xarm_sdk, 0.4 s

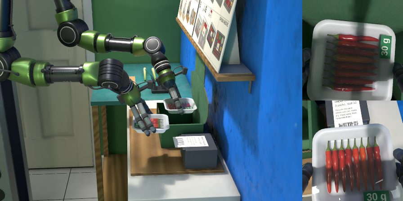R 459 -198 170, 52 -3 -86, -5 -100 0, 118, tips 0 -68 146, 12 67 147, -12 67 147. L 584 1 147, 39 0 -92, 1 -100 0, 118, tips 0 68 146, 12 -67 147, -12 -67 147. Base. Camera 395 -1361 724, 6 92 -38, 100 -6 0
right.set_servo_cartesian([459.2, -198.4, 170.5, -179.9, -31.2, -3.1])
right.set_gripper_position(793)
right.move_thumb(0.0, -67.6, 145.9)
right.move_index(11.5, 67.5, 146.8)
right.move_middle(-11.5, 66.8, 147.0)
left.set_servo_cartesian([583.7, 1.2, 146.7, 179.8, -23.1, 0.5])
left.set_gripper_position(793)
left.move_thumb(0.0, 67.9, 145.8)
left.move_index(11.5, -67.1, 146.9)
left.move_middle(-11.5, -66.5, 147.0)
base.move(0.0, 0.0, 0.0)

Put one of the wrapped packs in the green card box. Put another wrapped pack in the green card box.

right.set_servo_cartesian([459.3, -198.4, 170.5, -180.0, -31.2, -3.1])
right.set_gripper_position(694)
right.move_thumb(0.0, -56.7, 148.3)
right.move_index(11.5, 58.0, 148.9)
right.move_middle(-11.5, 58.6, 149.0)
left.set_servo_cartesian([584.1, 1.3, 58.8, 179.8, -23.2, 0.5])
left.set_gripper_position(692)
left.move_thumb(0.0, 57.5, 149.0)
left.move_index(11.5, -57.8, 148.9)
left.move_middle(-11.5, -57.5, 149.0)
base.move(0.1, 0.0, 0.0)
